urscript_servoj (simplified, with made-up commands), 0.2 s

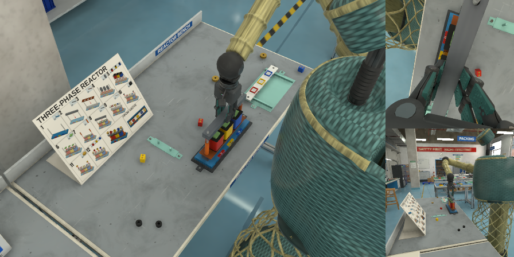R joints 114 34 58 138 -89 -63 2, 463 -54 171, 0 0 -100, 99 12 0, 30. Torso joints 704. Base. Camera -100 744 1253, 43 -47 -77, -74 -68 0
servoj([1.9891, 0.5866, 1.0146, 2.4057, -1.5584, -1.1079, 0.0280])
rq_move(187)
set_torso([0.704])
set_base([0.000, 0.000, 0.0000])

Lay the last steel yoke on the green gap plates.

servoj([1.9878, 0.5848, 1.0115, 2.4064, -1.5635, -1.1049, 0.0309])
rq_move(221)
set_base([0.000, 0.000, -0.0003])
